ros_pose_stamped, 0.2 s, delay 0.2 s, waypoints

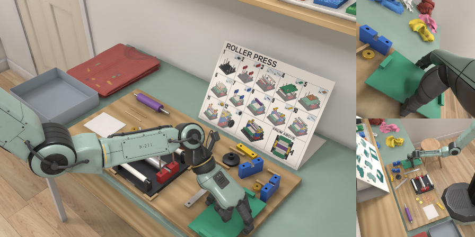R 647 -206 39, 0 0 -100, 24 -97 0, 115, tips 20 -12 148, 30 126 149, 8 125 150, -13 49 72. Base. Camera 174 -765 965, 40 67 -62, 84 -54 -4
pose: {position: {x: 0.6469, y: -0.2059, z: 0.0388}, orientation: {x: 0.993, y: 0.121, z: 0.000, w: 0.002}}
gripper: {position: 0.1152}
thumb: {thumb_x: 0.0200, thumb_y: -0.0119, thumb_z: 0.1479}
index: {index_x: 0.0302, index_y: 0.1258, index_z: 0.1490}
middle: {middle_x: 0.0081, middle_y: 0.1248, middle_z: 0.1498}
ring: {ring_x: -0.0134, ring_y: 0.0492, ring_z: 0.0716}
base: {forward: 0.0000, left: 0.0000, turn_left: 0.000}

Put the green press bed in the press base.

pose: {position: {x: 0.6443, y: -0.1923, z: 0.0978}, orientation: {x: 0.993, y: 0.121, z: 0.001, w: 0.000}}
gripper: {position: 0.1035}
thumb: {thumb_x: 0.0208, thumb_y: 0.0005, thumb_z: 0.1509}
index: {index_x: 0.0296, index_y: 0.1186, index_z: 0.1517}
middle: {middle_x: 0.0081, middle_y: 0.1211, middle_z: 0.1504}
ring: {ring_x: -0.0134, ring_y: 0.0498, ring_z: 0.0692}
base: {forward: 0.0000, left: 0.0000, turn_left: -0.001}
